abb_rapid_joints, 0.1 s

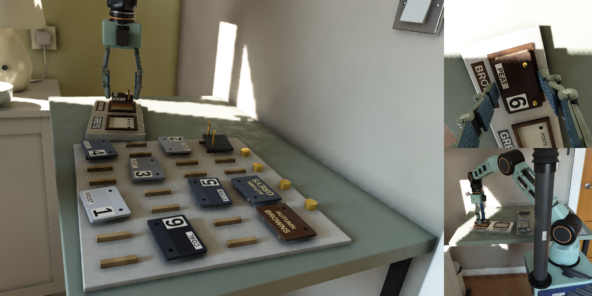R joints -50 42 -14 71 10 68 -38, 483 396 61, 1 1 -100, 96 -29 1, 64. Torso joints 261. Base. Camera 195 -588 319, 50 78 -37, 86 -50 11
MoveAbsJ [-49.6,41.6,-14.4,71.1,10.2,68.0,-38.4], vmax, fine, tool0;
g_MoveTo 64.1;
Set_torso [260.8];
Set_base [0.0,0.0,0.0];

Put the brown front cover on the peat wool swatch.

MoveAbsJ [-49.5,40.8,-14.4,70.9,10.0,68.8,-38.5], vmax, fine, tool0;
g_MoveTo 69.8;
